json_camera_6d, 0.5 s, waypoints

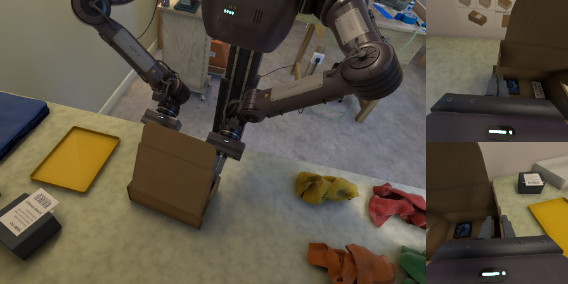R -195 27 759, -39 90 -21, -92 -35 19, 22. L 1 100 725, -36 91 -22, -93 -33 13, 2. Base. Camera 741, 12 -66 -74
{"right": {"position": [-0.195, 0.027, 0.759], "rotation": [-0.095, -0.267, -0.959, -0.916, -0.354, 0.190], "gripper": 0.022}, "left": {"position": [0.001, 0.100, 0.725], "rotation": [-0.041, -0.251, -0.967, -0.934, -0.334, 0.127], "gripper": 0.002}, "base": [0.000, 0.000, 0.000]}

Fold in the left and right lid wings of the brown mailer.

{"right": {"position": [-0.193, 0.011, 0.774], "rotation": [-0.099, -0.156, -0.983, -0.926, -0.346, 0.148], "gripper": 0.022}, "left": {"position": [0.000, 0.102, 0.725], "rotation": [-0.043, -0.251, -0.967, -0.934, -0.333, 0.128], "gripper": 0.000}, "base": [0.000, 0.000, 0.000]}
